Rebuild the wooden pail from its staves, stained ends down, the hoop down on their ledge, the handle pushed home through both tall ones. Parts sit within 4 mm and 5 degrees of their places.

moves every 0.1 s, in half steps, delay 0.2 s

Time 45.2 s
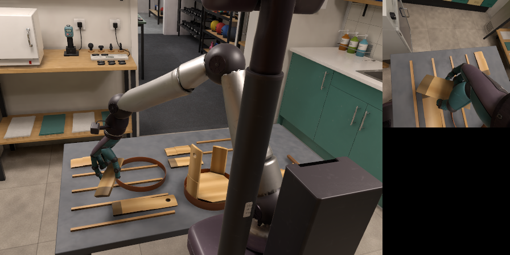C528 R446652453532590470418542539035t515512624i515579625m506545563r490543556l478541551e525549429

R558476531519536472500
R560478534519536472500
R562478534520534470500
R562482534520534470500
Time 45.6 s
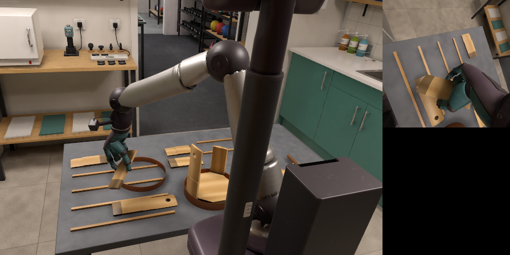C528 R456648458540587472435549559035t515512624i515579625m506545563r490543556l478541551e525546423

R562486532520536470500
R564488533521536472500
R564490533521536472500
R563494535519536472500
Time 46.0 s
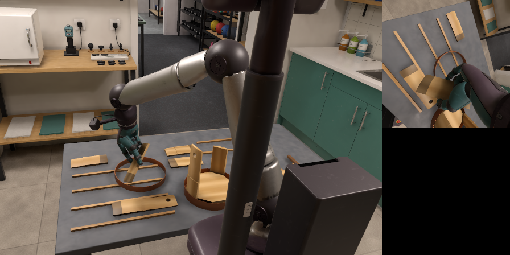C528 R466645464549583473457550575035t515512624i515579625m506545563r490543556l478541551e523546420

R563496535519536472500
R563500535519536472500
R563502535519536472500
R563504535519536472500
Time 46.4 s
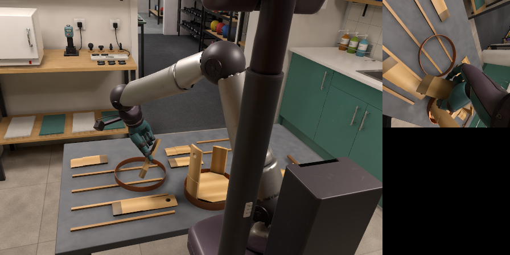C528 R477644470555578471482545587035t515512624i515579625m506545563r490543556l478541551e520547419

R563506535520534470500
R563508535520534470500
R565510535519536472500
R565512535519536472500
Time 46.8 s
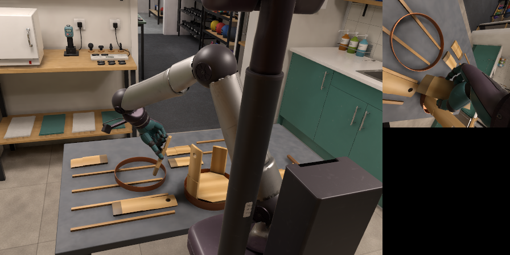C528 R486645475560573468504538593035t515512624i515579625m506545563r490543556l478541551e517549420

R565512535519536472500
R563514535519536472500
R564516533519536472500
R566518533519536472500
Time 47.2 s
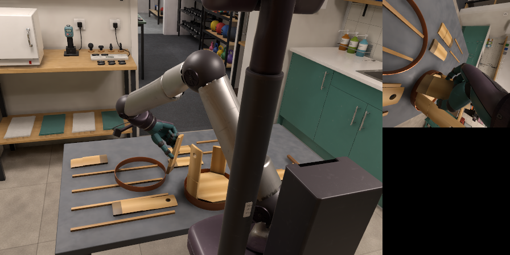C528 R496647481565566462528525593035t515512624i515579625m506545563r490543556l478541551e511554423

R564522531519534472500
R556530522516528477500
R545536511513522483500
R528528503
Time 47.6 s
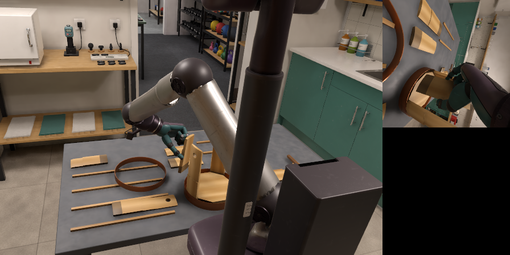C528 R508650487566560455552506585035t515512624i515579625m506545563r490543556l478541551e503562429

hold
hold
R504500499
hold
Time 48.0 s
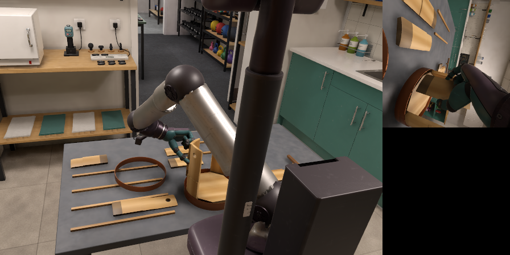C528 R512654488566558453558500581035t515512624i515579625m506545563r490543556l478541551e501565431

hold
R502500499500498500500
R503502497500496498500
R503506497
R503510497
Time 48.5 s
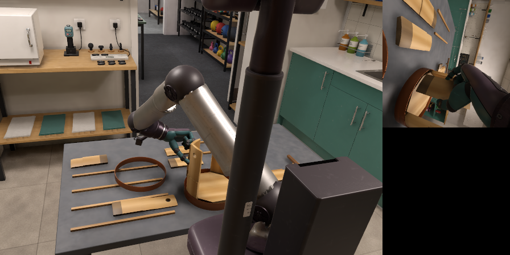C528 R512655488567558453557500582035t515512624i515579625m506545563r490543556l478541551e501565431

R504512499
R502514499
R502514499
R502514499
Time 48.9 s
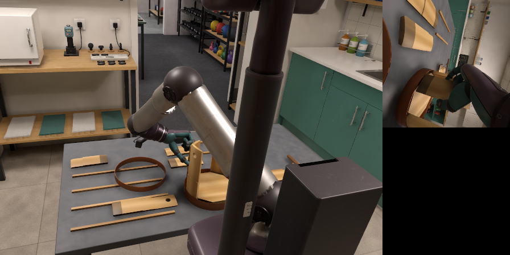C528 R512656488568557454557499582035t515512624i515579625m506545563r490543556l478541551e500566431

R502514499
R502514499
R502514499
R502514499
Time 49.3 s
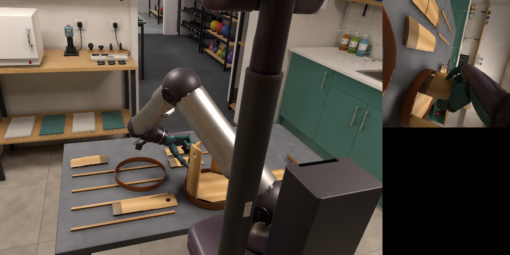C528 R512659487568557454557499582035t515512624i515579625m506545563r490543556l478541551e499567432

R502512499
R502512499
R502514499
R502514499
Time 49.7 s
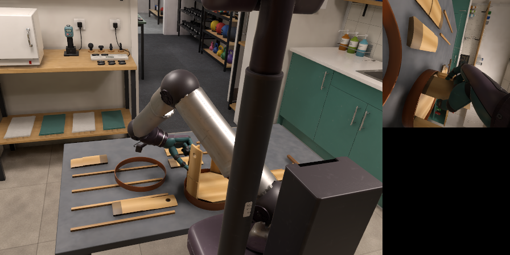C528 R512661487568557454557499582035t515512624i515579625m506545563r490543556l478541551e498569433

R502512499
hold
hold
hold
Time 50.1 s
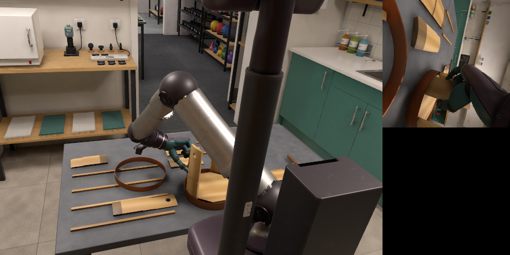C528 R512664487568557454557499582035t515512624i515579625m506545563r490543556l478541551e498570433

Rt502510499i501491499
Rt500503500i500497500
Rt500499500i500501500
Rt500497500i500503500
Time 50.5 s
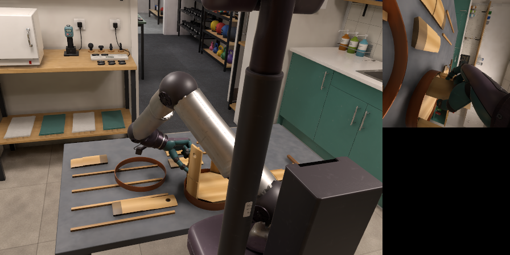C528 R512664487568557454557499582036t515511624i515580625m506545563r490543556l478541551e498570433

Rt500495500i500505500
Rt500490500i500511500m500499505r500498504l500499502
Rt500493500i500509500m500498507r500499503l500498505
Ri500505500m500498508r500498507l500499504
Rm500500506r500500504
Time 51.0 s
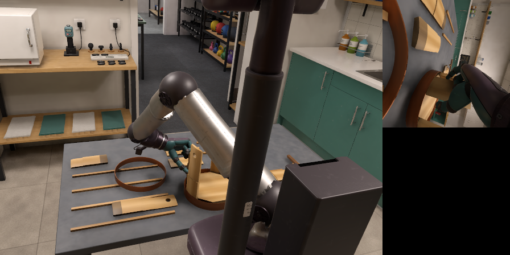C528 R512664487568557454557499582049t514503624i515590625m506543567r490542559l478540553e498570433

Rm500501504r500500504l501500502
Rm500501503r500500502
Rr500500502l500500502
Rl500500502
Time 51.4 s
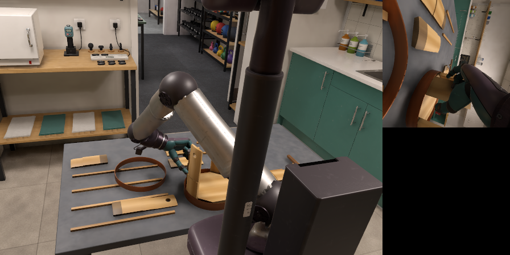C528 R512664487568557454557499582050t515502624i515591625m506543573r490541563l479540556e498570433

Rr500499501
Rr500499501
R492490508500498502500r500499501l500500501
R471476524500496502500
R450466541501486504500
R434466556500472506500l501499500
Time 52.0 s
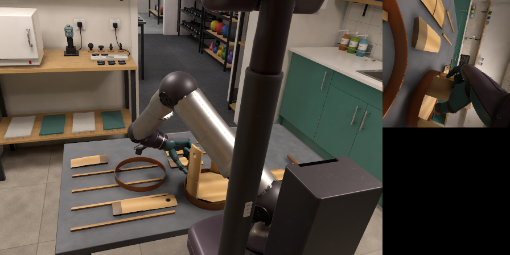C528 R512663488568557454556499583050t514502624i515591625m506543574r490540566l478540559e498570433

R428474564501460511500
R425484570501454513500
R431492575500452515500e502504509
R440498584502450515500e507502514
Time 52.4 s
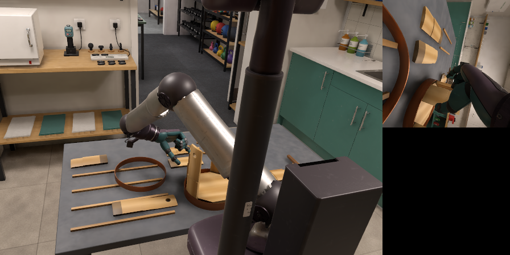C528 R501658498572560465543501590050t514502624i515591625m506543574r490540566l479539559e497571433

R460504591502450515500
R482508596502450515500
R508512597502450515500
R532514595502450515500
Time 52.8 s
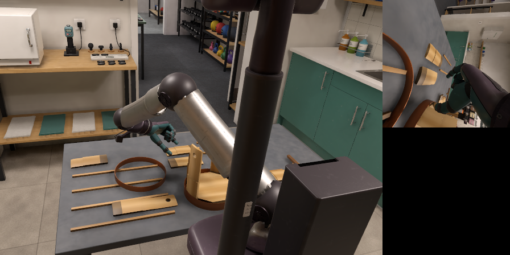C528 R491659513574566486516503599050t515502624i515591625m506543574r490540566l479539559e498571436

R549518591502450515500
R558524587502450515500
R554534571501456513500
R541542550501464511500
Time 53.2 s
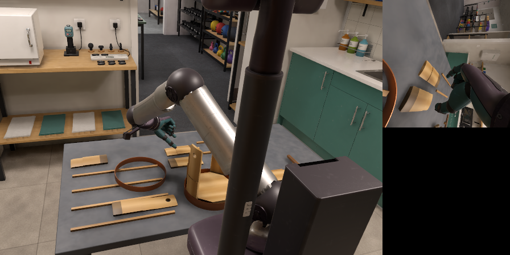C528 R495661529570572506488503599050t515502624i515591625m506543574r490540566l479539559e504567439

R525540525500476508500
R514526510
R508512502
hold
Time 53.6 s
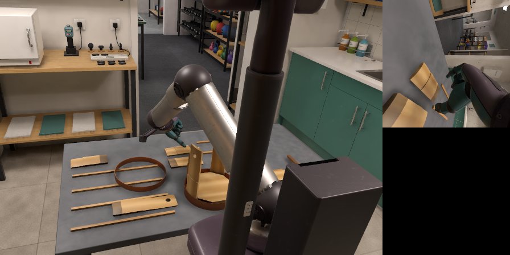C528 R501668538563575519469502595050t515502624i515591625m506543574r490540566l479539559e506568442

hold
hold
R504520499
R504542501502500500500
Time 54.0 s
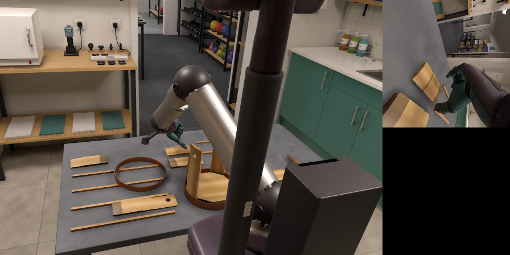C528 R501669538562576520468501595050t515502624i515591625m506543574r490540566l479539559e506568442

R502554500
R502550500t500505500i500495500
R500536498
R502520499t500505500i500495500
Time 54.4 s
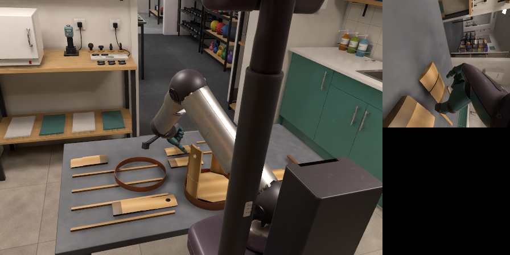C528 R501676538562575520468501595049t515503624i515590625m506543574r490540566l479539559e502573443

R502510499t500505500i500495500
Ri500495500
Rt500504500i500495500
Rt500504500i500495500
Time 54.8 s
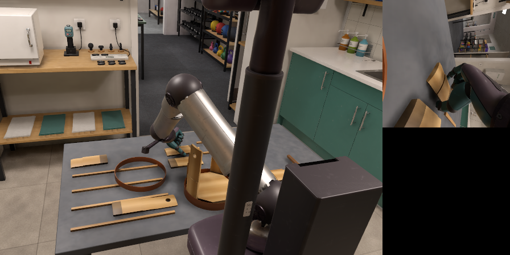C528 R501679538562575520468501595040t515509624i515584625m506543574r490540566l479539559e501574443

Rt501500500i500499500
Rt501505500i501495500m500500499r500500499
Rt501510499i501490499m500500497r500500497l500500498
Rt501513499i501488499l501500497
Ri501488499m500500497r500500497
Rt500513499i501486499m500500497r500500497l501501497
R504484499499500504500m500500497r500500497
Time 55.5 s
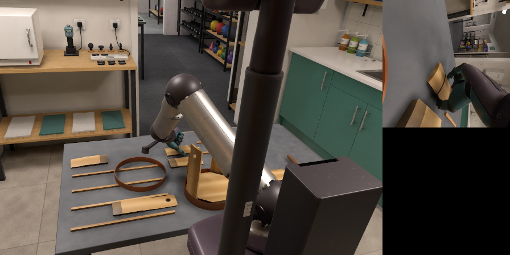C528 R501679538562575521468501595035t515512624i515581625m506544571r490540563l479539557e501575443

R509456498496498507500m500500497r500500497l500500498
R522430495492498516500m500500497r500500497l500500498
R539418491485496527500
R556418489480494536500m500500497r500501498l500501498
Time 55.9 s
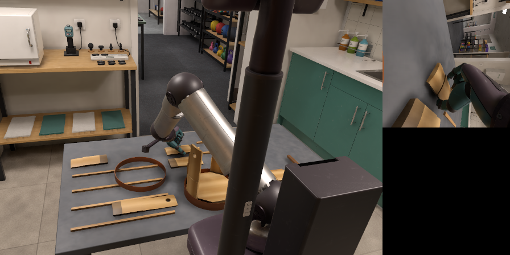C528 R501677538561576520468501595035t515511624i515580626m506544568r491540560l479540555e503573443

R569422487480492540500
R576426484479492542500
R581430483479492542500m500501498r499501499l500501499
R583434484479492544500
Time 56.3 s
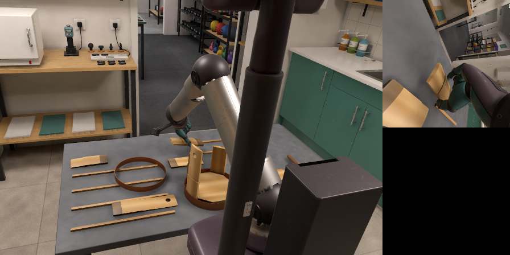C528 R510664536544589513464504593035t515511624i515580626m506544564r491541558l479540552e527555442

R585436482479492544500e674468488
R586440478480492545500r500501499l500501499e664480480
R587444475480492545500e653492475
R587454466479492544500
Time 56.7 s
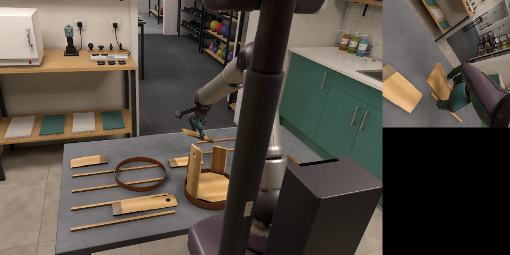C528 R520655534524597504460506591036t515511624i515580626m506545563r490541557l479541551e549549442

R586460460479492544500
R583472451478492546500
R579484442478492546500
R572498434476492546500
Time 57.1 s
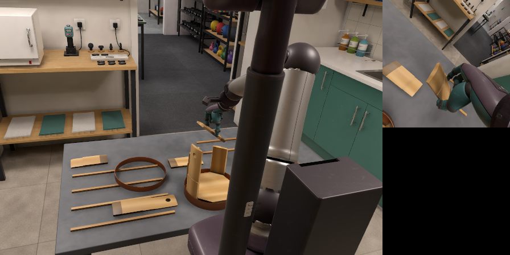C528 R535647528498600492454506588036t515511624i515580626m506545563r490542556l478542551e579549436

R566510428476492546500
R557522424478492546500
R551530422478492546500
R545536421479492544500
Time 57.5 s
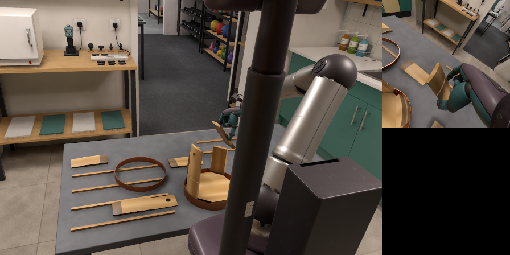C528 R546647517474594479449505586036t514511624i515580626m506545563r490542556l478542551e598555430

R541540420479492544500
R539544421479492544500
R534550422479492542500
R527552435480492536500
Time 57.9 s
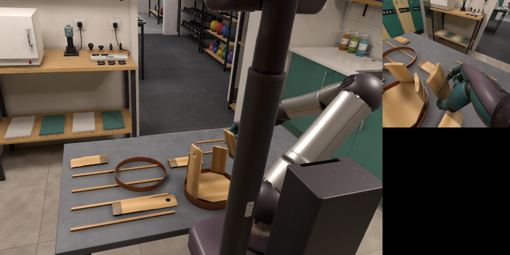C528 R553652503453582467444502583036t514511624i515580626m506545563r490542556l478542551e614566426

R513552450485494527500
R504542468
R498526483
R498510491
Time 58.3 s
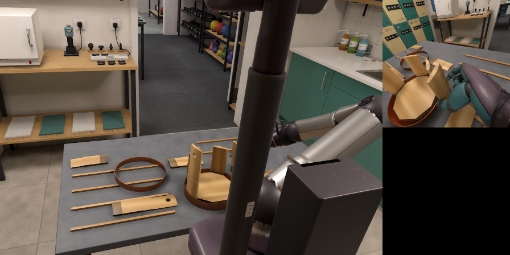C528 R556660493440567457441499581036t514511624i515580626m506545563r490542556l478542551e624578425

hold
R499500498500500500500
hold
hold
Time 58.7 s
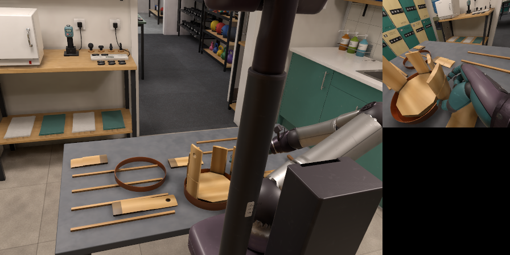C528 R556663492439566456441499581036t514511624i515579626m506545563r490542556l478542551e625579425

R497500497
R493502494500502502500
R491502494500504502500
R489504493498504501500
R489504493498504501500
R489504493498504501500t502514499i501488498r500501500
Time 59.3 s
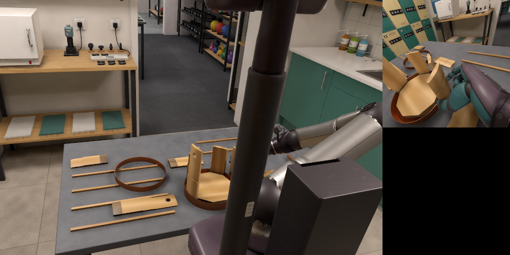C528 R555663491438565457442498581036t514511624i515579626m506545563r490542556l478542551e625579425

R493504494
R495506497
hold
R499502498
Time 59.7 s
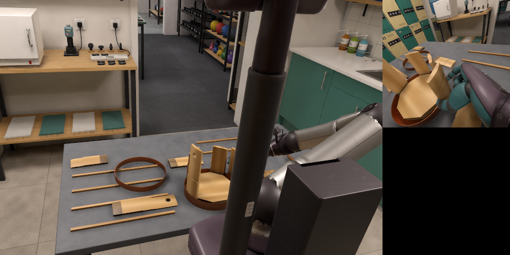C528 R554664490436564457443499582035t515512624i515580625m506545563r490543556l478542551e625580425

hold
hold
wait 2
R497500497
hold
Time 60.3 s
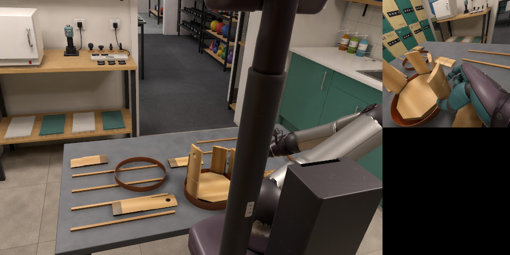C528 R554664490436564457444499583035t515512624i515580625m506545563r490543556l478542551e625580425

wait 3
Rt500510499i501490499
Rt500508499i501492499
Rt500507500i501493500l500500501
Rt499506500i500494500m500500501r500500501l500499501
Rt500505500i500495500m500500502r500499502l501499502
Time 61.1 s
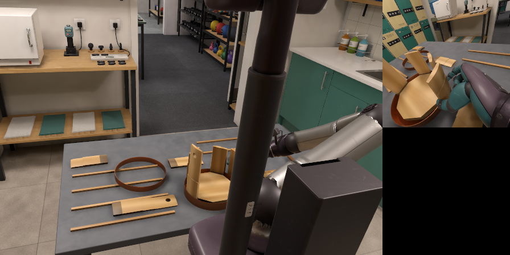C528 R553665490436564457444499583036t515512624i515580625m506545563r490543556l478542551e625580425

Rm500500503l501499502
Ri500495500m500499503r500499502
Rt500504500i500496500r500500502l500499502
Rt500502500i500498500r500500501l500500501
Rt500499500i500499500m500501498r500500499l500500499
Rt500498500i500502500m500501498
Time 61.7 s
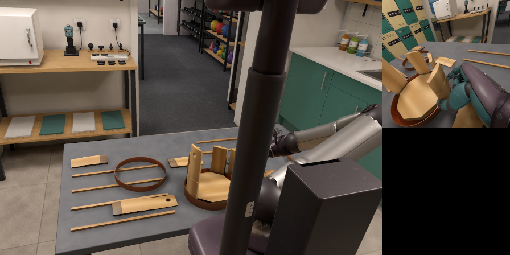C528 R553665490436564457444499583037t515510624i515580626m506544565r490542559l478541553e625580425

Rt500496500i500504500
Rt500491500i500511500m500500502r500500501l500500501
Rt500493500i500509500m500499505r500498503l500500503
Rt500496500m500500506r500497504l500499503
Rm500500506l500500502
Rm500500504r500500502l500500502
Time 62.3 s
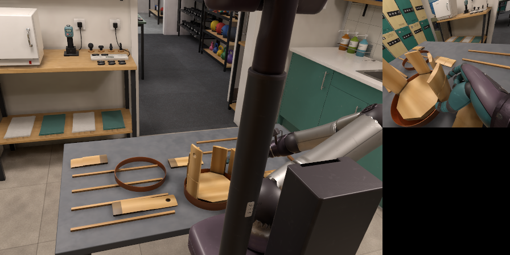C528 R553665490436564457444499583049t515503625i515590626m506544568r490540560l478540554e625580425

Rm500499503r500500502
Rl500500502
Rr500500502
Rr500501502l501499502
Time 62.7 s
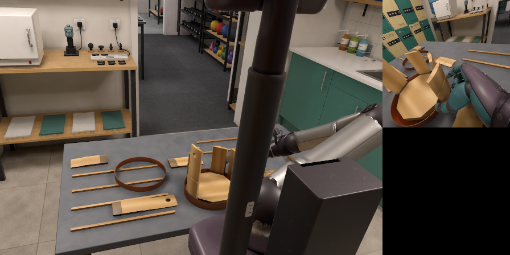C528 R553665490436564457444499583050t515502625i515591626m506543574r491539564l478540558e625580425

Rl501499502
R499494498
R499470498
R500442498
R499420498501504496500
R497414497499510489500
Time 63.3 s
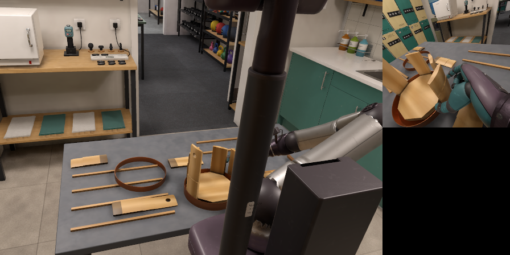C528 R553661490436564457444499583050t515502625i515591626m506543574r491540566l479539560e624577424

R495432495496518483500
R495456495494526474500
R497478495495532470500
R497486495494534467500
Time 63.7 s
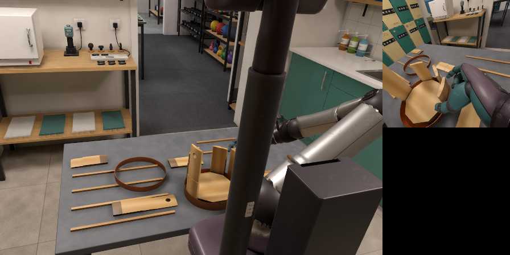C528 R553649490439569461451505587050t515502625i515591626m506543574r491540566l479539560e616564417

R497490495494536467500
R497490495494536466500
R497492495494534466500
R495492497494534466500
